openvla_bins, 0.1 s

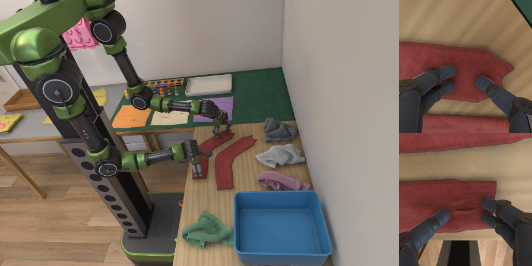R -2 188 1358, 17 73 66, 0 67 -74, 42, tips 0 -30 146, 12 29 147, -12 29 147. L 135 5 1526, 17 73 67, 83 -47 30, 27, tips 0 23 146, 12 -22 147, -12 -22 147. Base. Camera 1062, -17 -73 -66

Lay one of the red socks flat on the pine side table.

128 127 128 128 128 128 92 128 127 128 128 128 128 128 128 128 128 128 128 128 128 128 73 128 128 128 128 127 128 128 127 128 128 128 128
